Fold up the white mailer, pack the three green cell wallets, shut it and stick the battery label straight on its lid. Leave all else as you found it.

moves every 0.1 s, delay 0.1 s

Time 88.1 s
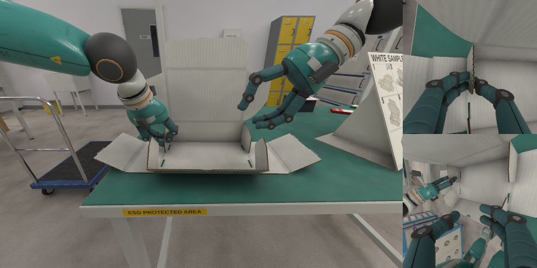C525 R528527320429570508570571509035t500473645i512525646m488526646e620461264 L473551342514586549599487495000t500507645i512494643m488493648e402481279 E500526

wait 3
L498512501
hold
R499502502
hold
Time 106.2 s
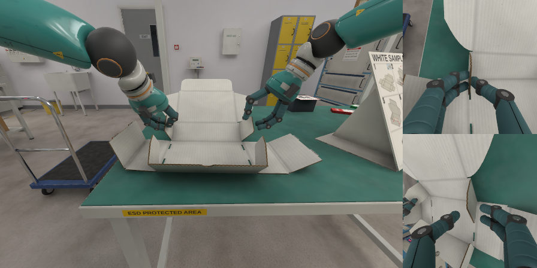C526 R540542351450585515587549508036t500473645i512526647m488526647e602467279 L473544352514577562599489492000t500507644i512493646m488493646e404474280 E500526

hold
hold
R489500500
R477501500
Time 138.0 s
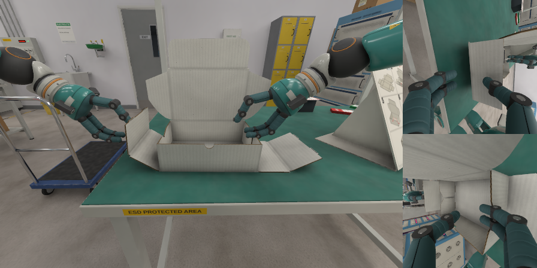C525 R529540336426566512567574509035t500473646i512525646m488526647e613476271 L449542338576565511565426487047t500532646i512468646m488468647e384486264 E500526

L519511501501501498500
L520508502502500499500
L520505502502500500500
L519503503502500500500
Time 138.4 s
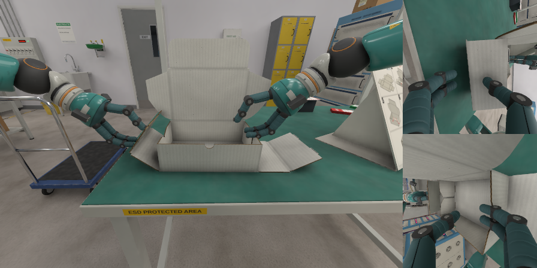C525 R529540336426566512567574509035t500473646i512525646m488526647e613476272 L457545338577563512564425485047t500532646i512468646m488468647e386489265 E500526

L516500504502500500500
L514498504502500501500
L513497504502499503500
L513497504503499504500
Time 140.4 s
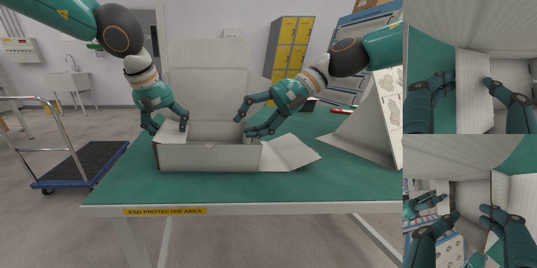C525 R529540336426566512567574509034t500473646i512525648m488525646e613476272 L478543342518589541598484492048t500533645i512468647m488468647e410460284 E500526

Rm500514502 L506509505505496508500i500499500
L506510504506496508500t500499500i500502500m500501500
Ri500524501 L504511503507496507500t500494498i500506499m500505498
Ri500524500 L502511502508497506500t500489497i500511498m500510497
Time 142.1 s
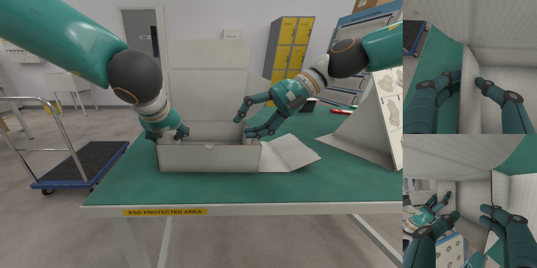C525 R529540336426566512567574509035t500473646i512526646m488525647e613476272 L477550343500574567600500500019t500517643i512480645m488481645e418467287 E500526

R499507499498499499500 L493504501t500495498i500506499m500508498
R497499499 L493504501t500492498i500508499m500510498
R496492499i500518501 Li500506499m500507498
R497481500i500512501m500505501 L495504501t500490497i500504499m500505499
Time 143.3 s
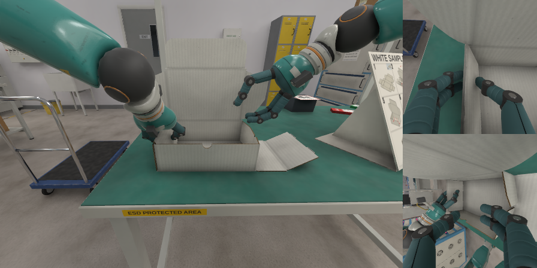C526 R528529335426567510568573508036t500473646i512527647m488526647e613470271 L475550343500574567600500499017t500518645i512483645m488484646e415467285 E500526

hold
hold
R499502499 L499504500t500487495i500508498m500509497
L500504500t500483493i500510496m500512495
Li500511496
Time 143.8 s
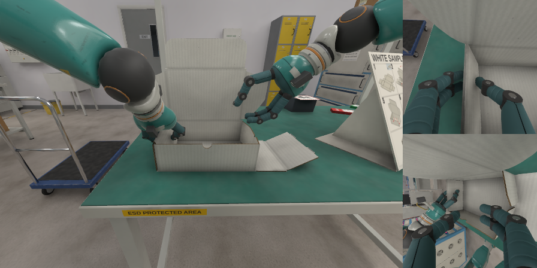C526 R528529335426567510568573508035t500473646i512526647m488526647e613470271 L475550343500574567600500499016t500517645i512483645m488484646e415467285 E500526

Lt500483493i500512496m500513495
hold
L499504499
hold
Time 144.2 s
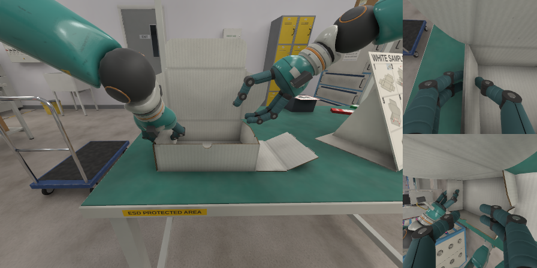C526 R528529335426567510568573508035t500473646i512526647m488526647e613470271 L475550343500574567600500499015t500516644i512484645m488484645e415467285 E500526

hold
Lt500480491i500513495m500515495
L500503500t500477489i500516494m500517493
Lm500518493
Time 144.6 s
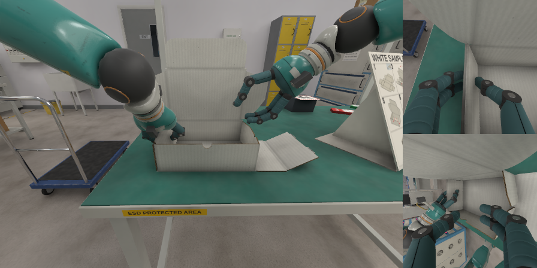C526 R528530335426567510568573508035t500473646i512526647m488526647e613470271 L475550343500574567600500499014t500516644i512484645m488484645e415467285 E500526

L501503499i500517494
L500504499
L499504499
hold
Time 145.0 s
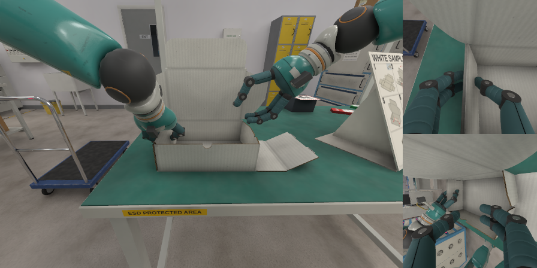C526 R528530335426567510568573508035t500473646i512526647m488526647e613470271 L475550343500574567600500500014t500515644i512485645m488485645e415467285 E500526

hold
Lt500476487i500518493m500519492
L500503499t500474486i500519492m500520491
L501503499
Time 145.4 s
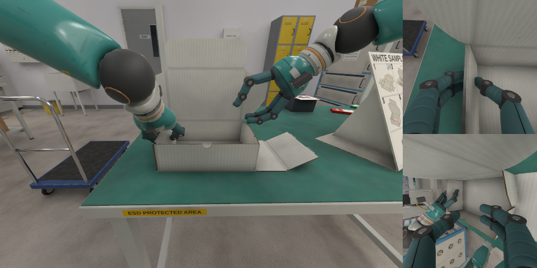C526 R528530335426567510568573508035t500473646i512526647m488526647e613470271 L475550343500574567600500500013t500515644i512485645m488485645e415467285 E500526

hold
hold
L500504499
hold
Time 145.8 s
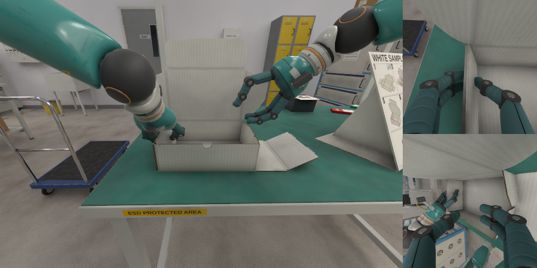C526 R528530335426567510568573508035t500473646i512526647m488526647e613470271 L475550343500574567600501500013t500515644i512485645m488485645e415467285 E500526

hold
L500503499
hold
L501503499
hold
hold
L500503499
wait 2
L500506499501500500500t500479490i500515495m500515495
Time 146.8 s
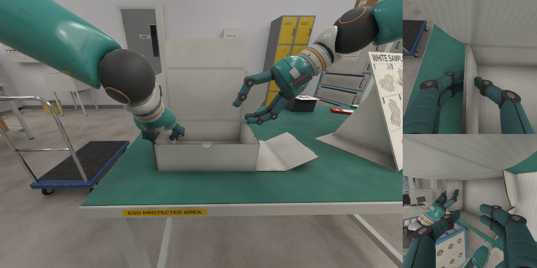C526 R528530335426567510568573508035t500473646i512526647m488526647e613470271 L475550343500574567600501500012t500515644i512485645m488486645e415467285 E500526

L500509499503500499500t500483492i500512496m500512496
L500511499503500499500t500486493i500509497m500510497
L500513499t500488495i500508498m500509498
L500515499500500500500t500489495i500507498m500508498
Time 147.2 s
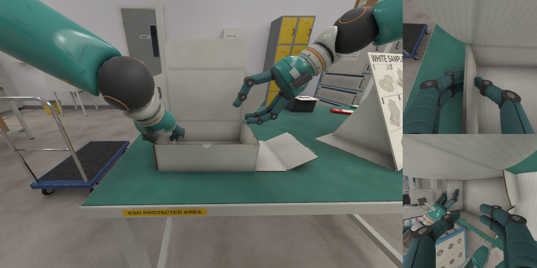C526 R528530335426567510568573508035t500473646i512526647m488526647e613470271 L475551343500571571600500500012t500514644i512485645m488485645e415470286 E500526

L500516498t500492497
L500517498500500500500i500506498m500507498
L500516498t500495498
L500514498
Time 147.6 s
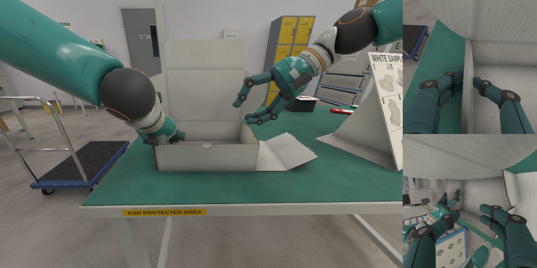C526 R528530335426567510568573508035t500473646i512526647m488526647e613470271 L475554343499569572600501500010t500512643i512484645m488485645e415472286 E500526

L500514498t500495499i500506499m500506499
Lt500496499i500505499
hold
R500500502
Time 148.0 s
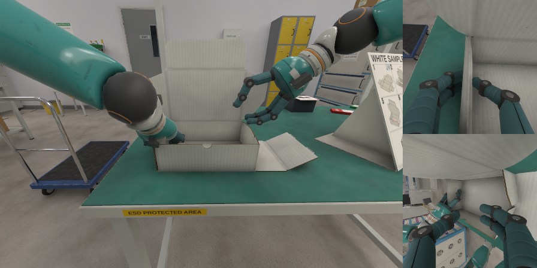C526 R528530335426567510568573508035t500473646i512526647m488526647e613470271 L475554343499570571600501501010t500511643i512484646m488484646e416472286 E500526

L499511499501501499500
hold
hold
Lt500494498i500508498m500509497
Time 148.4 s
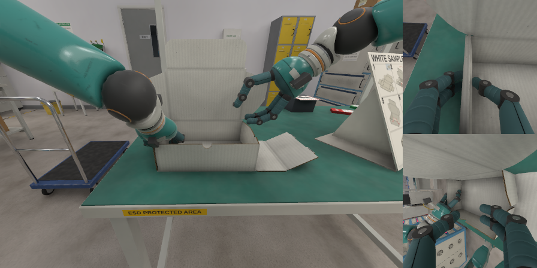C526 R528530335426567510568573508035t500473646i512526647m488526647e613470271 L475554343500571571600500500010t500511643i512484646m488484646e415472286 E500526

Lt500485492i500515494m500516493
Lt500479488i500521491m500522490
L500510499
Lt500479488i500520491m500521491
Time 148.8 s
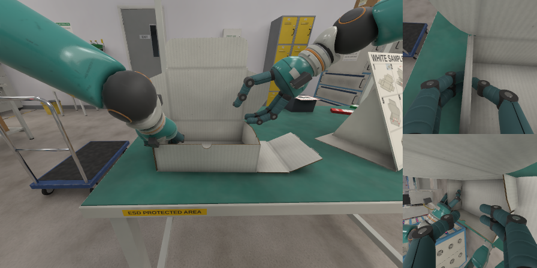C526 R528530335426567510568573508035t500473646i512526647m488526647e613470271 L475555343499571570600500500004t500508642i512488644m488487645e416472286 E500526

L499508498
hold
L499508499
hold
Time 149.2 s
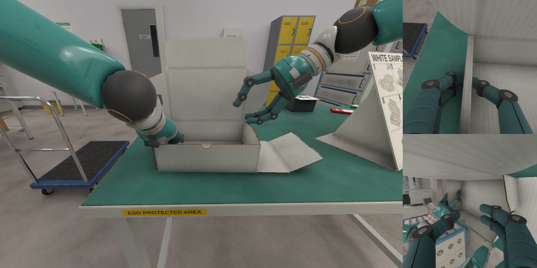C526 R528530335426567510568573508035t500473646i512526647m488526647e613470271 L475555343500571570600500500003t500508642i512488645m488488645e415472286 E500526

hold
L499506499
L499505499
L499503499
L499502499
L499501499
hold
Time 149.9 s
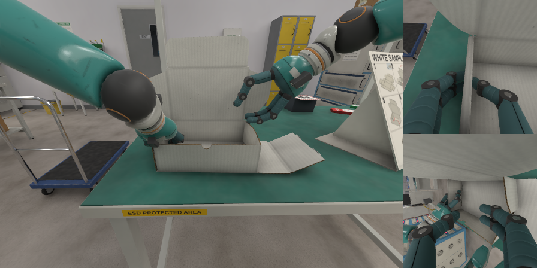C526 R528530335426567510568573508035t500473646i512526647m488526647e613470271 L475554343500571571600500500003t500508642i512488645m488488645e415472285 E500526

hold
hold
hold
L499503500t500483491i500515494m500517493
L499505500t500487493i500512495m500514494
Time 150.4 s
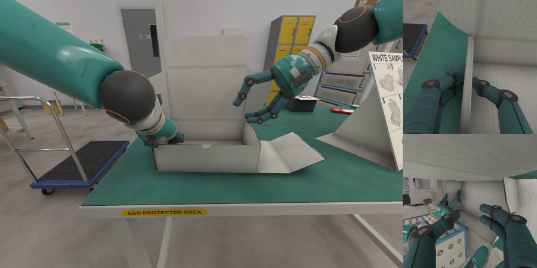C526 R528529335426567510568573508035t500473646i512526647m488526647e613470271 L475554343500570571600500500003t500508642i512488645m488488645e415472285 E500526

L499508500t500489494i500510496m500512495e502503501
L499510500t500490496i500509497m500510496
L499512499t500492496i500508497m500509496
L499514499502500500500t500493497m500509497
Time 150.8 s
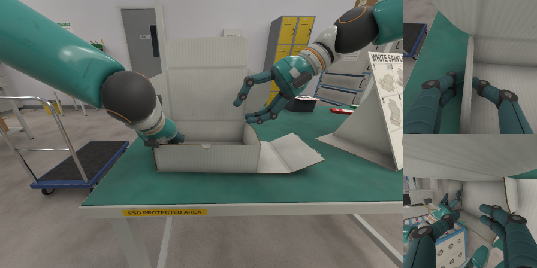C526 R528530335426567510568573508035t500473646i512526647m488526647e613470271 L475555343500571571600500500004t500509642i512488645m488487645e416472286 E500526

R500501501 L499516499503500500500i500507497m500509497
L498517499t500494497m500508497
L498517499i500507498
Lt500495498
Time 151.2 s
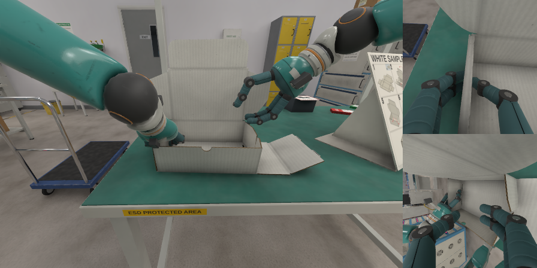C525 R528530335426567510568573508035t500473646i512526647m488526647e613470271 L475555343499571571600500501005t500509642i512487645m488487645e416472286 E500526

Li500506498
hold
hold
L499516500503500501500
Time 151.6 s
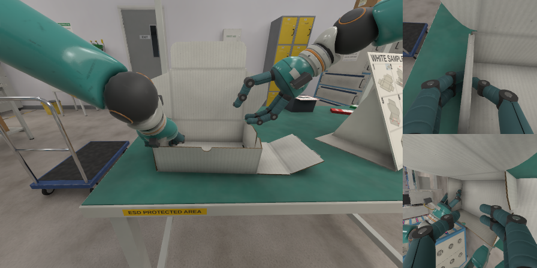C525 R528530335426567510568573508035t500473646i512526647m488526647e613470271 L475555343499571570600500501005t500509642i512487645m488487645e416472286 E500526

L499516500502499502500t500496499i500505499m500507498
L499517500501498503500t500497499m500506498
L499517500501497503500t500498500i500504499
L499515500502498502500m500505499
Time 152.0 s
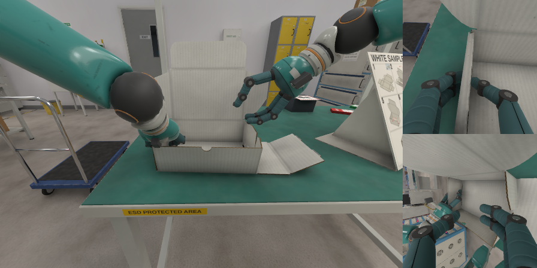C526 R528530335426567510568573508035t500473646i512526647m488526647e613470271 L475556343494572569600505504005t500509643i512486646m488487645e420473287 E500526

L499515500501498501500t500499500i500504499
hold
L499515500i500503499m500504500
hold
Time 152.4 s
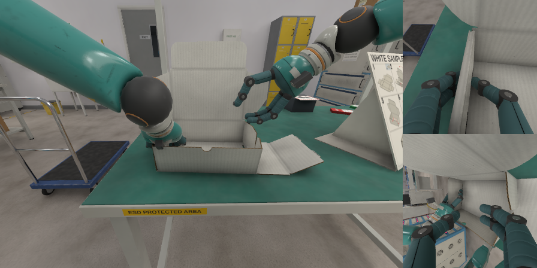C525 R528529335426567510568573508035t500473646i512526647m488526647e613470271 L475556343490571570600507507006t500509643i512487645m488487644e421473288 E500526

hold
L498512499501503497500t500499500m500503501
L498509499503505495500t500501500i500502500
L498508499504505495500i500502500
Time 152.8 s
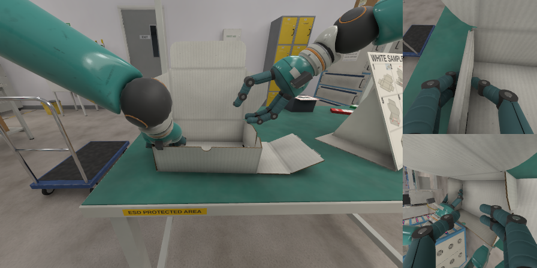C525 R528530335426567510568573508035t500473646i512526647m488526647e613470271 L475556343493570572600505505006t500510643i512487645m488487644e419474287 E500526

L498508499505504495500t500499500
L499509499504503496500t500499500
L499510499503502498500
L499511499
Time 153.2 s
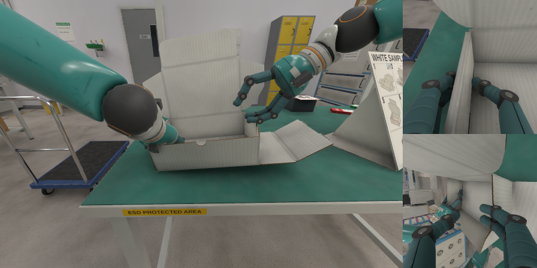C526 R528529335426567510568573508035t500473646i512525647m488526647e614469271 L475556343499566575600501500007t500511644i512486646m488488645e416475286 E500526

hold
hold
L499514499
L499517499
hold
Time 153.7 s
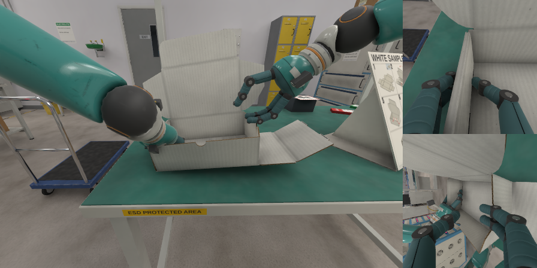C525 R528529335426567510568573508035t500473646i512525647m488526647e613470271 L475556343499566575600501500007t500511644i512486646m488488644e416475286 E500526

L499517499
hold
hold
hold
L499513499
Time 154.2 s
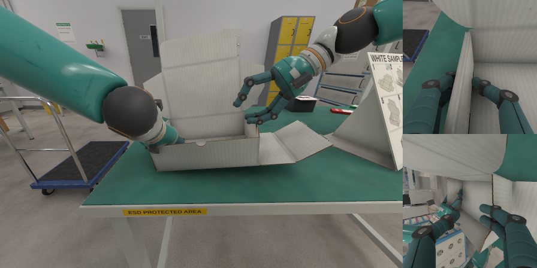C525 R528530335426567510568573508035t500473646i512525647m488526647e613470271 L475556343499566575600502500007t500511644i512486646m488488644e416475286 E500526

L499508499499501498500
L499504499
L499500499499500499500
L499497500498500499500
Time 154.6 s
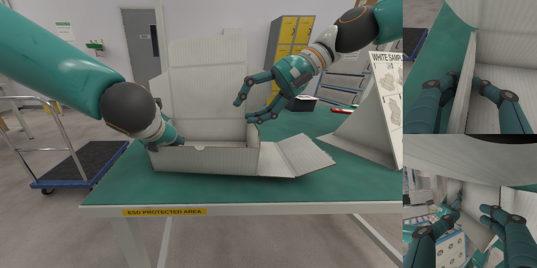C526 R528529335426567510568573508035t500473646i512525647m488526647e614469271 L475556343499567574600501500007t500511644i512488646m488488645e416474286 E500526

L500494500498500499500
L500493500498500499500m500504499e500490499
L500495500
L500496501499500500500
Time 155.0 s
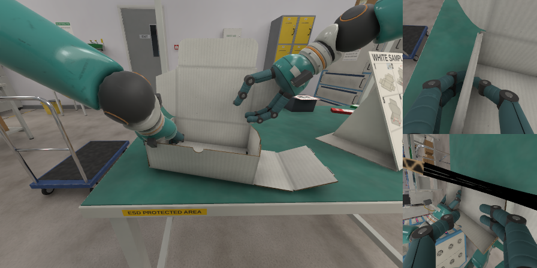C526 R528529335426567510568573508035t500473646i512525647m488526647e614469270 L475553343500569572600500500007t500512644i512488646m488486646e415471285 E500526

hold
L500500500
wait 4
L500501499
L500501498
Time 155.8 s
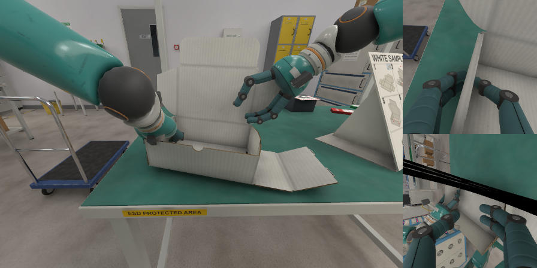C526 R528530335426567510568573508035t500473646i512525647m488526647e613470270 L475553343500569572600501500007t500512644i512488646m488486646e415470285 E500526

L499501498
hold
hold
hold
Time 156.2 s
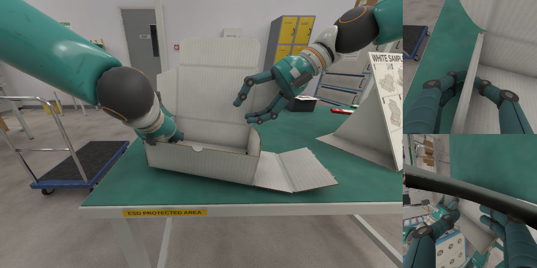C526 R528530335426567510568573508035t500473646i512525647m488526647e613470270 L474553342500570572600501500007t500512644i512488646m488486646e415470285 E500526

Lt500496499i500502499m500507498
L500502500t500490496i500507497m500512495
Lt500483492i500512495m500517493
L501502499
L501502499t500484492i500511495m500517492
